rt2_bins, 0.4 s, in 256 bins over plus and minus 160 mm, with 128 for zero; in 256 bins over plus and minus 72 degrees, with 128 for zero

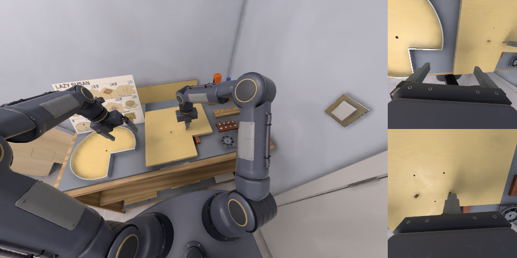R 529 -98 94, 0 0 -100, 1 -100 0, 0. L 466 213 202, 0 -26 -97, 0 -97 26, 110. Base. Head -14 52. Camera 48 -17 689, 60 -15 -79, -24 -97 0

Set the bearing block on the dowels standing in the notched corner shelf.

0 102 60 147 128 128 128 172 127 128 129 128 128 128 0 128 128 128 128 128
